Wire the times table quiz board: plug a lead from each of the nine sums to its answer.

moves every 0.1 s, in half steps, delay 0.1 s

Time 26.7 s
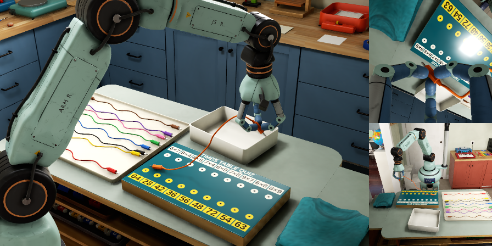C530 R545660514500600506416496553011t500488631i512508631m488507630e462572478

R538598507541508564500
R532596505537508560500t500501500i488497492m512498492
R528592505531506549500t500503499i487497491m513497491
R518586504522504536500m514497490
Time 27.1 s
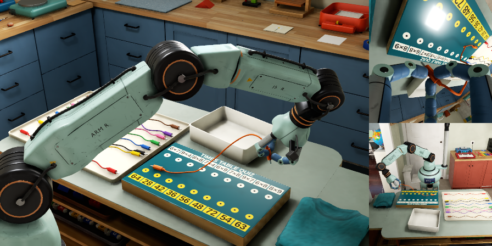C530 R551681516458584534432446550012t500487631i512507630m488507630e492600476

R510578501512502523500
R504564503507502512500i488497492m512498491
R501552502t500501500m512498492
R501538502t500500501i489498493
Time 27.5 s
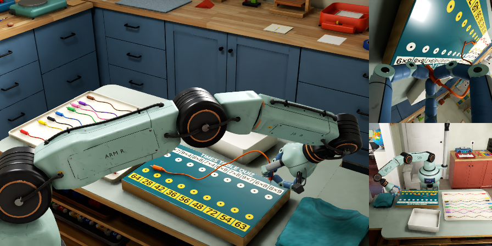C530 R553697516446573542443432545011t500488631i512507631m488508630e504626473

R500526500t500499501m511498493
R500514500
hold
hold
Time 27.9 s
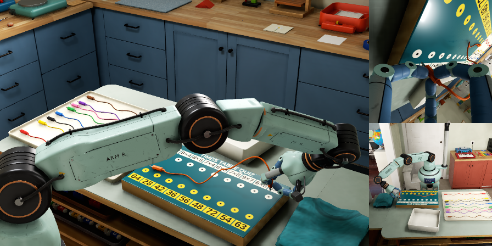C530 R553702516446573542443432545011t500487631i512507631m488508630e505629473

Rm512498492
R499502498
R498506496498500501500
R497508495
R497510495499500503500
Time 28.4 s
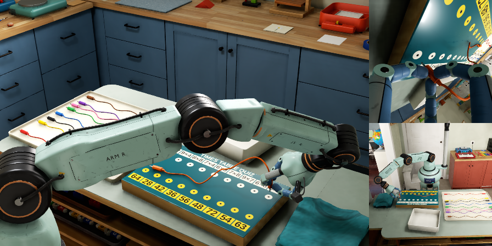C530 R553702516446573542443432546011t500487631i512507631m488508630e505629473

R499510498
R500510500
R500508500
R500506500
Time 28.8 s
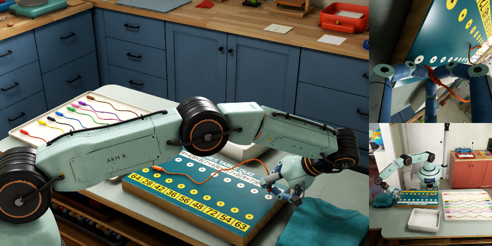C530 R552704515445573541444431546011t500487631i512507631m488508630e505631473

R500504500
R501504502
R501504502
R499504503
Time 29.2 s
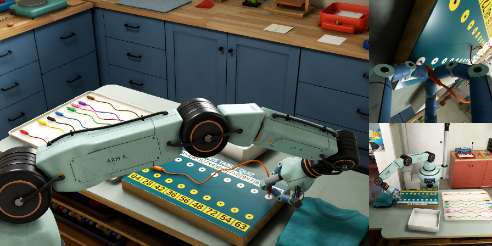C530 R552706515445573541444431546011t500487631i512507631m488508630e505632473

R498506501
R500506500
R500504500
R500504500
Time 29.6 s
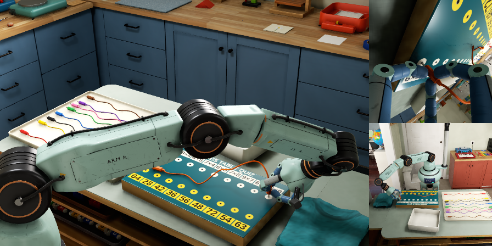C530 R552707516445573541444431546011t500487631i512507630m488508630e506633473

Rt500504496i492495495m507495495
R500504500
R500500500
Rt500501500m509497495
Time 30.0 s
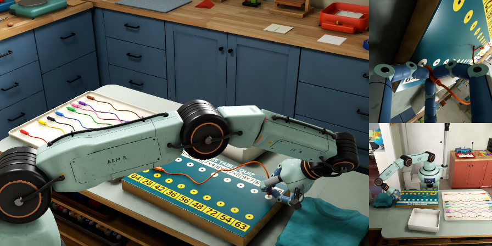C530 R552707516445573541443431546010t500489629i512506630m487506630e506633473

Ri492497495
Rt500500501
Rm509498494
Ri491498494
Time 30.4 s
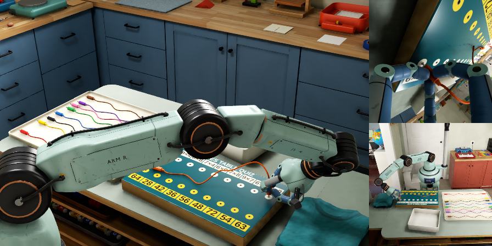C530 R552707516445573541444431546009t500490628i512506631m487506631e506633473

R500502500496502497500m510498494
R500502500490504494500t500500502
R498502501482510492500
R497502499474516485500
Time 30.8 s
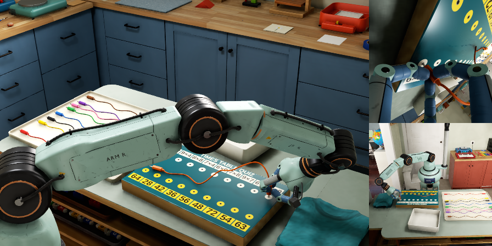C530 R552707516448576539443436551009t500489629i512506631m488506631e505630474

R496500497465520478500t500499500i491499494m509498494
R496500497462524475500t500499501i492499495m508498495
R497502499463526474500t500497502i500501502m500500502
R497502499465526473500i500502503
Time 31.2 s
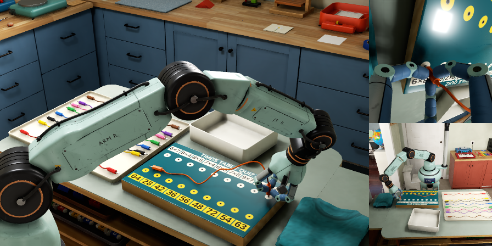C530 R552707515467591525445460573010t500488631i512506630m488508631e498613479

R497502499472524477500m500499502
R498502501485512485500t500499501i499502502m501499501
Rm502499501
hold
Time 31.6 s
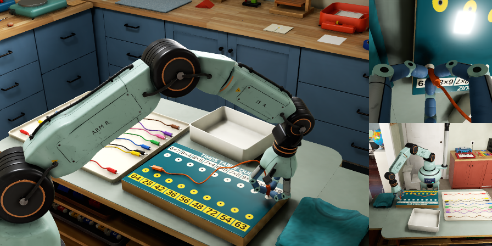C530 R553708515484598513451481585014t500486632i513508634m487507633e491602483

R500500500499502498500i498500500m502499500
R498500501489512488500i498500499
R498502501480520479500m502499499
R498502501481518481500i497499499
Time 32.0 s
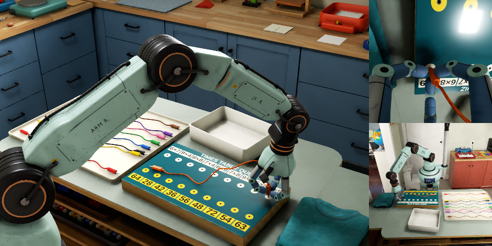C530 R553708515490599508455489589013t500486633i513508634m487507634e489600484

R498502501488514486500i497499498m503499498
R500502500493508492500
hold
Rm503500498
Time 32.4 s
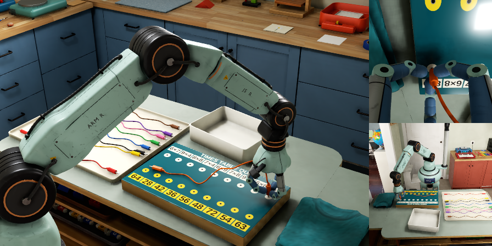C530 R553708515500600500463500593013t500486633i512507633m487507633e485596487

hold
hold
R501500502
R502502504m504500498
R500502504
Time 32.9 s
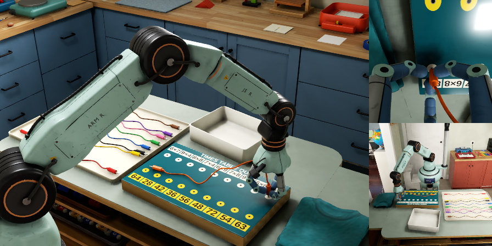C530 R553708515500600500463500593013t500486633i512507633m487507633e485597487

R499502503m504500498
R502502499
R503504496
R502504499i497501499
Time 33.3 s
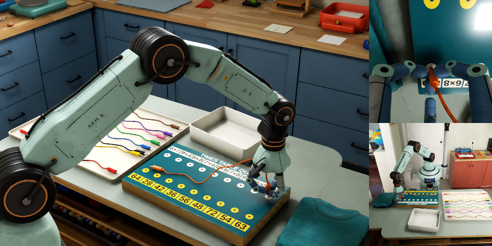C530 R553708515500600500463500593012t500486633i512507632m487507633e485597487

R499504503
R498504501
R501504497
R502506499
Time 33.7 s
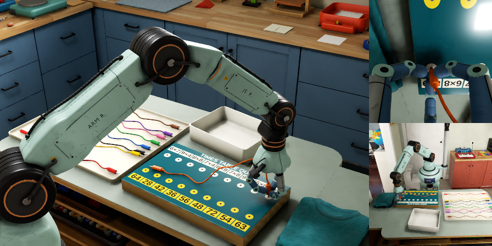C530 R553709515500600500463500593012t500486633i512507632m488507632e485597487

R499506503
hold
hold
Ri497501500
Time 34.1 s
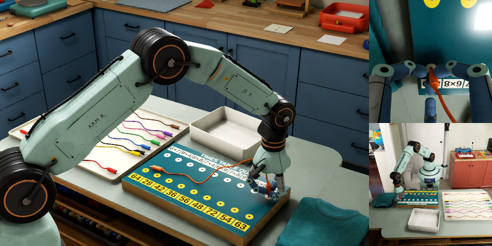C530 R553709515500600500463500593012t500486633i512507632m488507632e485597487

Rm504500500
hold
R500502500i497500500
R500500500
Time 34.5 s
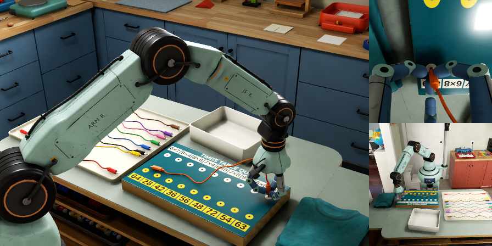C530 R553709516500600500463500593012t500486633i513507633m488507633e485597487

R501502502m503500499
R499504503
R500504500i496500499
R503504496
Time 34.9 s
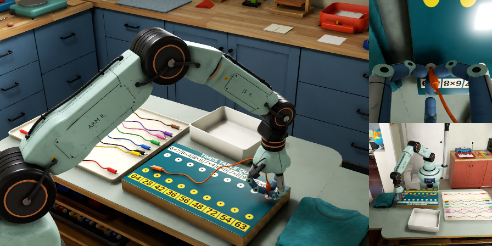C530 R553709516500600500463500593012t500486633i513507633m488507632e485597487

R501504497
R498506501
R500506500
R503506496m503501500
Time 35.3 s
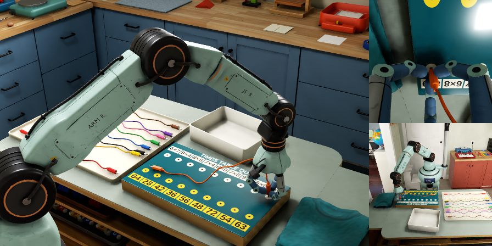C530 R553709516500600500463500593012t500486633i512507633m488507632e485597487

R502506499
R499508503
hold
R498506501i496499499
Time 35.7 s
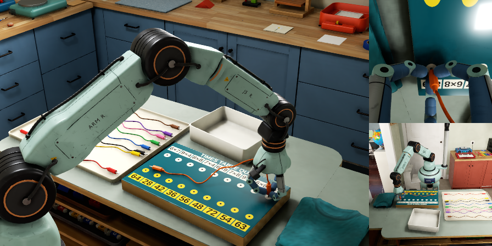C530 R553710516500600500463500593012t500486633i512507633m488507633e486598487

Rm502500500
hold
Rt500505500i498500499m502500500
R500502500i499500500m501500500
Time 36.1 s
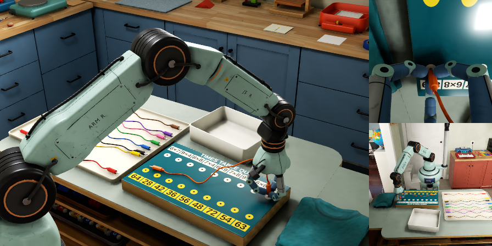C530 R553710516500600500463500593012t500486633i512507633m488507633e486598488

R500500500t500505500
Rt500505500
R500502500t500507495i490494493m511494493
R500504500t500513488i480489482m520489482
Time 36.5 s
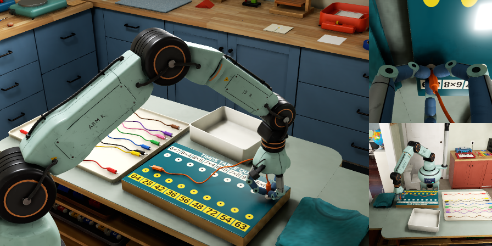C530 R553710516500600500463500593009t500491633i512507633m487507633e486598488

R498506501t500518482i474485473m526485473
R498508501t500518483i475486475m526486474
Rm526486475
R500508500
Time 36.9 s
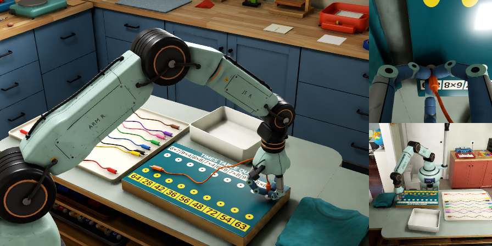C530 R553710516500600500463500593007t500491632i512506632m488506632e486598488

hold
hold
R499504503
R499502503
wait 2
R498506501
hold
R498510501
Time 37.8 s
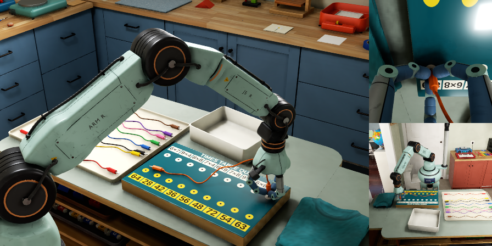C530 R553710516500600500463500593007t500491632i512506632m488506632e486598488

R499512503
hold
hold
hold
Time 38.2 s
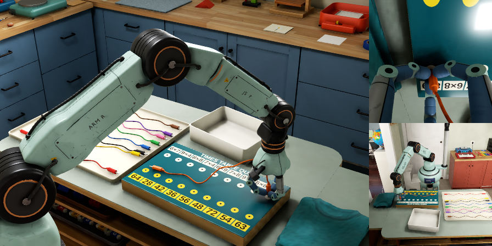C530 R553711516500600500463500593007t500491632i512506632m488506632e486598488

Ri474487475m526487475
Rt500514488i479490483m521490483
R500504500t500505496i492496495m508496495
R499502498t500499500i501500500m499500500
Rt500497500i503501500m497501500
Rt500495500i504502500m496502500
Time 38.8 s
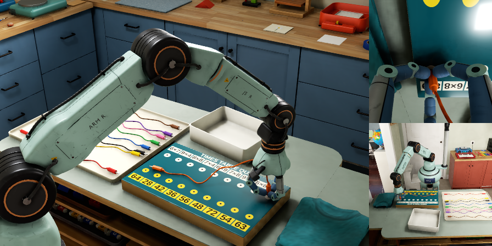C530 R553711516500600500463500593009t500490633i512506632m487506632e486598488

R502500499
Rt500498500i500501500
R499494503t500497500m501500500
R497490504m502500500
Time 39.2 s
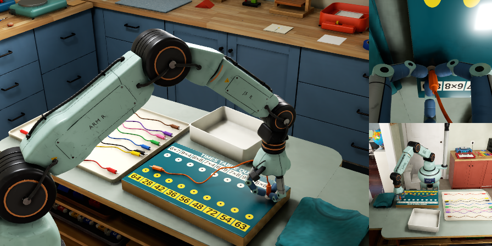C530 R553711515500600500463500593016t500486632i515508632m484508632e486598488

R497488504
R496488502
R498492501i500500501
hold
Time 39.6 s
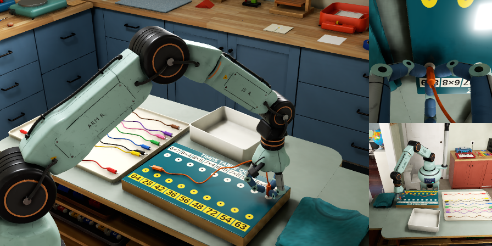C530 R552708516500600500463500593016t500484632i514508632m486508632e485597488

hold
Ri499500500
Rt500504498i495497497m505498497
Rt500501500i499500500m501500500
Rt500504498i494497496m506497497
Rt500507496i491495493m509495494
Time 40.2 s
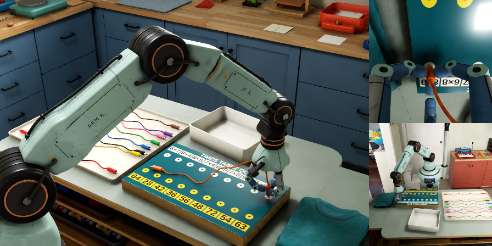C530 R553708516500600500463500593012t500486632i512507632m488507631e485597488

Rt500506496
Rt500505497i492496495m507496495
Rt500504498i494497497m506497496
Rt500503499i496498498m505498498
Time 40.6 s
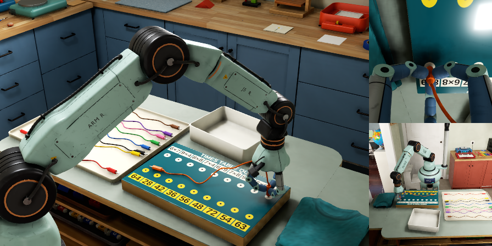C530 R553708516500600500463500593008t500488631i510506631m489506631e485597488

Rt500504498i494497496m506497496
Rt500510493i486492489m514492489
R502500499t500516488i479488480m521488480
Rt500517486i478487478m523487477
R500502500
R500506500
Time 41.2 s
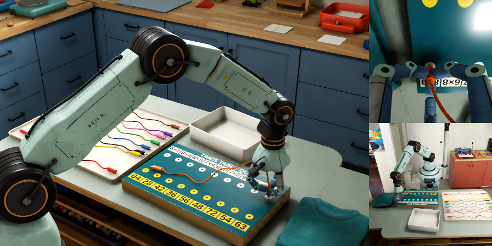C530 R553708516500600500463500593008t500488631i510506631m489506631e485597487

R500510500
R500514500
R500518500
R500522500
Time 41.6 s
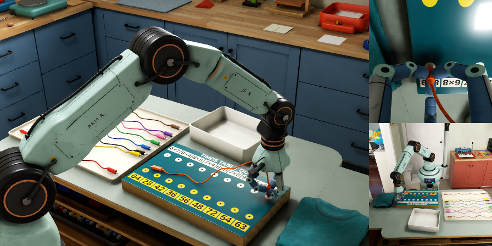C530 R553709516500600500463500593008t500488631i510506630m489506631e485597488

R500526500
hold
hold
R499508498
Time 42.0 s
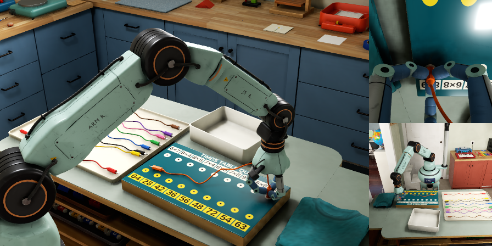C530 R553710516500600500463500593008t500488630i510506630m489506631e486598488

R499502498
R497498499
R497496499
hold
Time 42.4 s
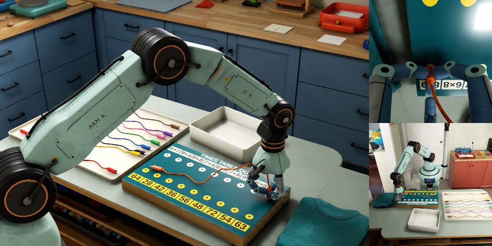C530 R553710516500600500463500593008t500488631i510506631m489506631e485598488

hold
R500494500
R500490500
hold
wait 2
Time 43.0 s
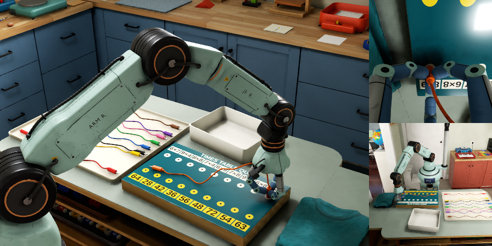C530 R553710516499600500463500593007t500488631i510505631m489506631e485598488

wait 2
R500490500
hold
Rt500517486i477488477
hold
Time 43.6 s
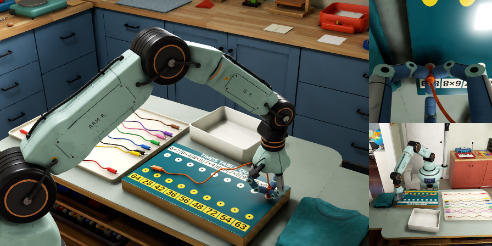C530 R553709516500600500463500593007t500488631i510505631m490506631e485597488

hold
hold
hold
R500496500
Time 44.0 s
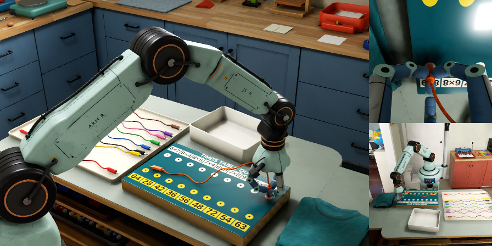C530 R553709516500600500463500593007t500488631i510505631m489506631e485597488

R500496500
R500496500
hold
hold
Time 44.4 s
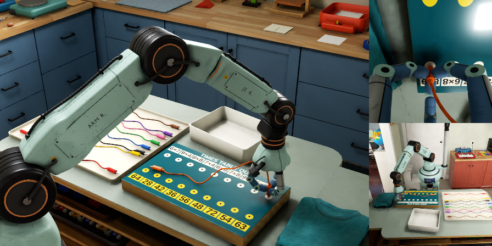C530 R553708516500600500463500593007t500488631i510506631m489506631e485597487

hold
R499498498t500516487i478488478m521488479
R499496498t500513490i481490483m518490483
Rt500511491i483491485m516491486
Rt500510492i485492487m515492487
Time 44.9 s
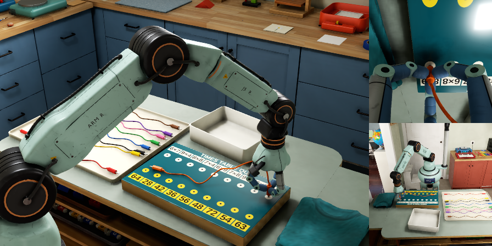C530 R553707516500600500463500593008t500488631i510505631m489506631e485596487

Rt500509493i486493488m514493489
Rt500509494i487493489m513493490
Rt500508494i488493490m512494490
Rt500508495i488494491m512494491
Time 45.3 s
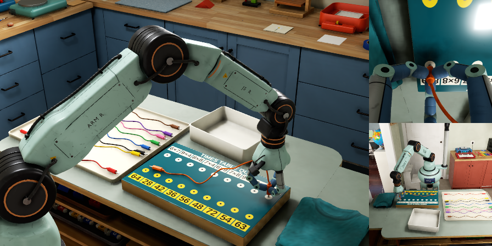C530 R553707516500600500463500593008t500488631i510505631m489506632e485596487

Rt500513490i482490484m518491484
Rt500517487i478488478m522488478
R502504499t500517486i477488477m523487477
R502508499
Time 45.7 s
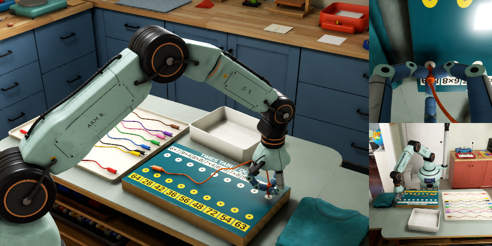C530 R553707516500600500463500593008t500488631i510505631m489506631e485596487

R500512500
R500516500
R500516500
R500518500
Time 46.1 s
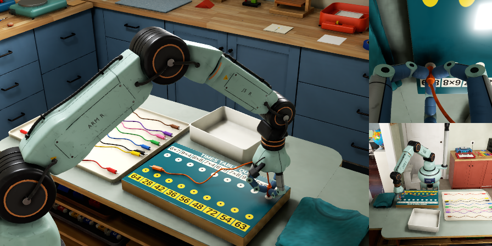C530 R553709516500600500463500593008t500488631i510506631m489506631e485597488

R499520498
R499524498
R500520500
hold
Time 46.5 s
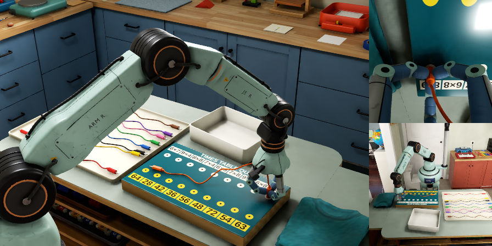C530 R553710516500600500463500593008t500488631i510506631m489506631e486598488

R500518500
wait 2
R499508498
R499500498
R499496498
R499494498
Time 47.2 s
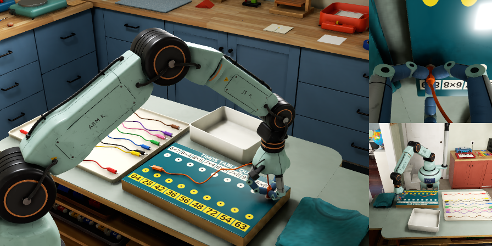C530 R553710516500600500463500593008t500488631i510506631m489506631e486598488

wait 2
R500492500
hold
R500492500
hold
R500492500
hold
Rt500513490i482489484m519490483
R500498500t500505497i493496495m507496495
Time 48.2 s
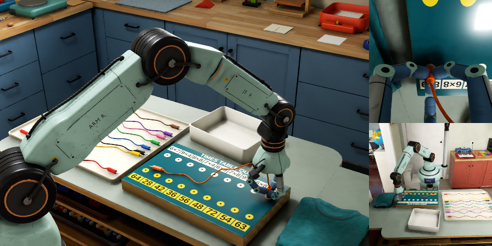C530 R553710516500600500463500593007t500488631i510506631m489506632e485598488

R500502500t500499500i501500500m499500500
Rt500497500i502502500m497502500
Rt500495500i504503500m495503500
Rt500487501i511507500m489507500
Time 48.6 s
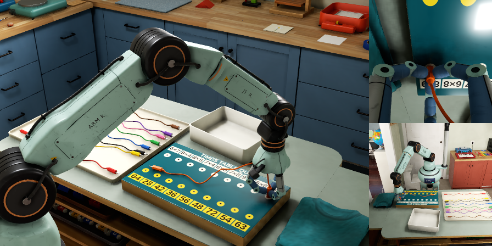C530 R553710516500600500463500593011t500487632i511506632m488506632e486598488

Rt500489501m491505501
Ri507504501m494504501
Rt500499500
hold
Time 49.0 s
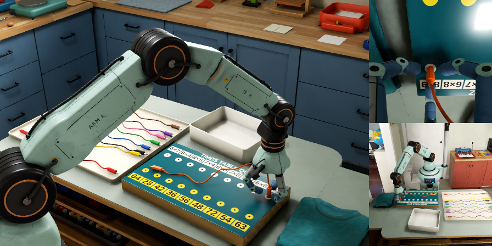C530 R553710516500600500463500593033t500475633i521513632m479512632e486598488

R500498500
R498486501
R498470501
R498448501
R496430502500504500500t500505500i496497500m504497500
